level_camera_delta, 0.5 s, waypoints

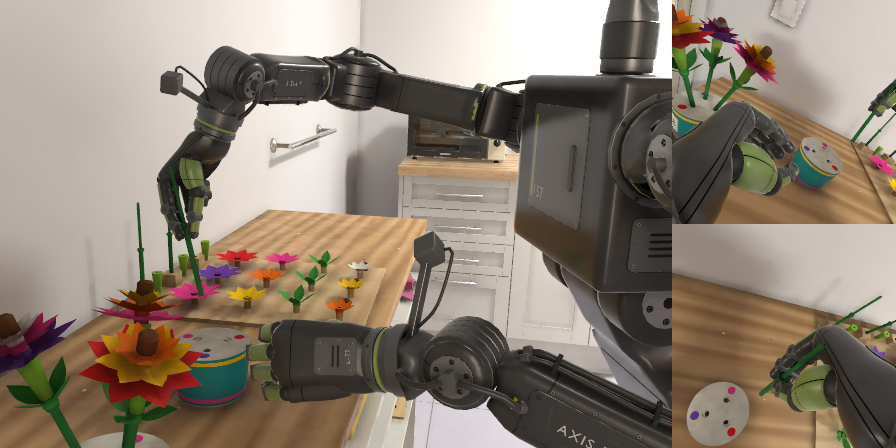R -203 216 859, 15 93 -34, -82 31 48, 0, tips 15 41 124, 24 55 126, 6 50 124, -10 41 59, -22 40 54. L -52 289 643, -36 40 84, 93 16 32, 11, tips 15 -34 124, 21 -60 125, 4 -60 125, -12 -60 122, -28 -62 109. Base. Camera 419, 0 23 97, 100 -1 0

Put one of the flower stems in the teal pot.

R494529447498500495500t501506498i499496499m500500499r500500500l500500500 L500500500500500500499t500500500i500500500m500500500r500500500l500500500 B500500500
